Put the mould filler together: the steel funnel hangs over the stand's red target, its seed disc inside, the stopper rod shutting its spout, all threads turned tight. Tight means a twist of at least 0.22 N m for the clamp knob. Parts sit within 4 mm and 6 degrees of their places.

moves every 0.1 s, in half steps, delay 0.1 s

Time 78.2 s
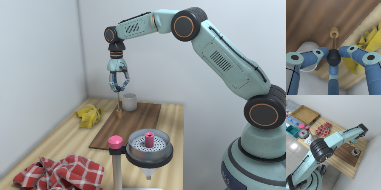C524 R473594493500600500400500506021t500482647i516509647m484510647e543518444

Rt500524486i471484479m529484479
R500496500t500523487
R500482500
R500462500
R501442497t500521488
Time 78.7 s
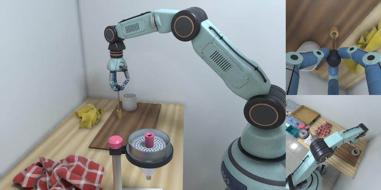C524 R473593493500600500400500506017t500484645i515509645m486508645e543518444

R501428493
R506428472
R513436443
R519438416
R523438399
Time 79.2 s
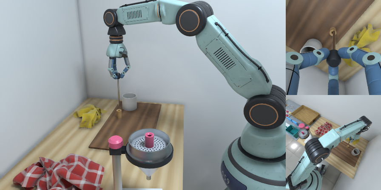C524 R475575487500600500400500506017t500484645i515509645m486508645e547512439

R525442392
R527444389
R527446387501500497500
R526448385
R526450385i473483480
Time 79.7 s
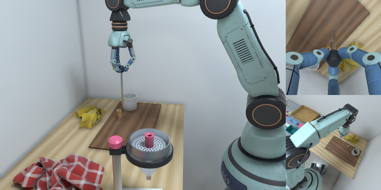C524 R482559458500600501400500506017t500484645i515509645m486508645e561498422

R526452385
R527452383
R526454385
R525456383
R527458383
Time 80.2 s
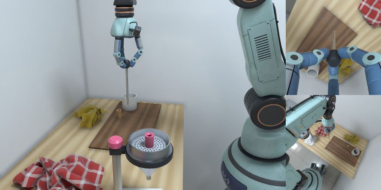C524 R489548430500600501400500506017t500484645i515508645m486508645e574491411

R527458383499500498500
R526460381
R524462382
R525462379
R527466378
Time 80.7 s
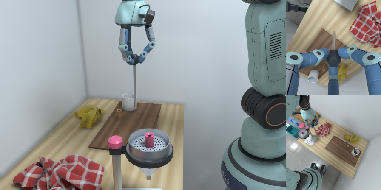C524 R498535395501600502400501506017t500484645i515508645m486508645e581489406

R526472381
R525480388499500498500
R522490402
R513506432
R506518463
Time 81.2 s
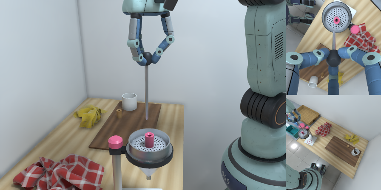C524 R505529367502600502400501506017t500484645i515508645m486508645e578491402

R503514486
hold
hold
R497510499
R497520499
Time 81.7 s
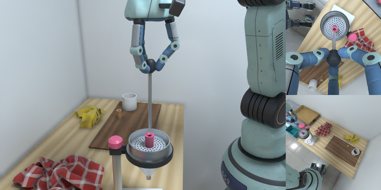C524 R507531360502600501400502506017t500484645i515508645m486508645e578491401

R500526500501500502500
R503528501
R503534501
R500544500498500501500
R498558501
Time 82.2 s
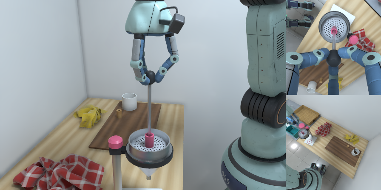C524 R506537360501600501400501506017t500484645i515508645m486508645e579490402

R501572502
R501578502i473482479m528485480
R501576502
R501562502
R500544500498500501500
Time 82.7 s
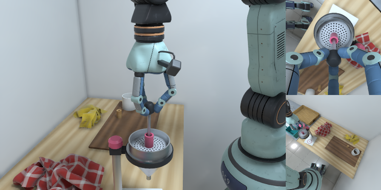C524 R506558360501600501400501506017t500484645i515508645m486509645e580490402

R502534499
R502522499t500517492i479486486m521488487
R500512500t500506497i492495496m508496496
Rt500499500i501500500m499500500
R500502500t500497500i503502500m498502500
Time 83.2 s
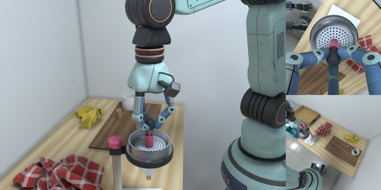C524 R506566360501600500400501506018t500484645i515508645m486509645e580490402

Rt500495500i504502500m496502500
Rt500491500i507505500m492505500
Rt500492501i507504501m492504501
Ri505503501
hold
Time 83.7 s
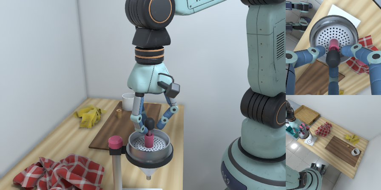C524 R506566360501600500400501506035t500475646i522512646m479513646e580490402

hold
R500482500t500494500i504503500m495503500
R501460502t500493500i505503500m495503500
R511438506t500485500i512508500m487507500
R527426513
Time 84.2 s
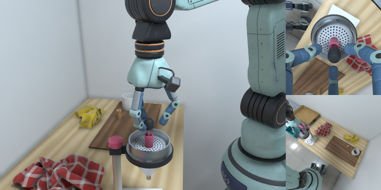C524 R506562360501600500400501506046t500468646i527515646m473516646e581490403

R552438526t500492500i508505500
R568462534m497502500
R558478530
R539486521500500500500
R519494509
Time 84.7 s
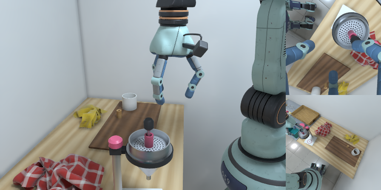C524 R518549366500600500400500506069t500457646i537522646m463521647e594487410

hold
hold
hold
hold
hold
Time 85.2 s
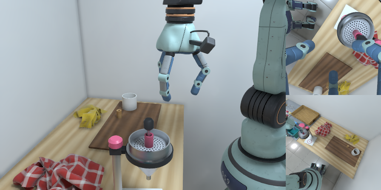C524 R522548368500600500400500506070t500457646i537522646m463521647e596487412

hold
hold
hold
hold
hold
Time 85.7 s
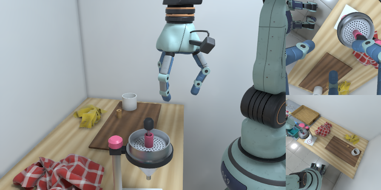C524 R522548368500600500400500506070t500457646i537522646m463521647e596487412

done
